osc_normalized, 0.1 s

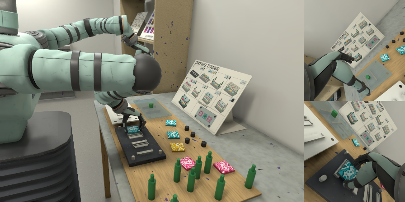R 429 -35 42, 3 -3 -100, 100 -1 3, 48, tips 13 7 104, 20 67 105, 5 67 105. L 524 122 271, 0 0 -100, -100 0 0, 81, tips 13 10 103, 18 -89 104, 3 -90 105. Base. Camera 228 -714 450, 35 86 -37, 93 -37 3

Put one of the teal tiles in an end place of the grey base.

[0.000, 0.000, 0.000, 0.000, 0.000, 0.000, -0.24, 0.000, -0.007, 0.000, 0.000, 0.000, 0.000, 0.000, 0.000, 0.000, 0.000, 0.000, 0.000, 0.000, 0.000, 0.000, -1.00, 0.000, 0.000, 0.000, 0.000, 0.000, 0.000, 0.000, 0.000, 0.000, 0.000, 0.000, 0.000]
